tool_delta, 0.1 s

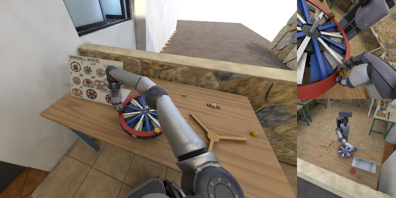R -161 448 367, 0 100 0, 15 0 -99, 21, tips 13 21 105, 20 55 106, 5 54 106, -8 34 56. Base. Head -26 46. Camera 541, 0 72 70, 100 0 0

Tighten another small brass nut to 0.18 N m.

R500499501500500504483t501517495i499494498m500494497r500500498 B500500500 E500500
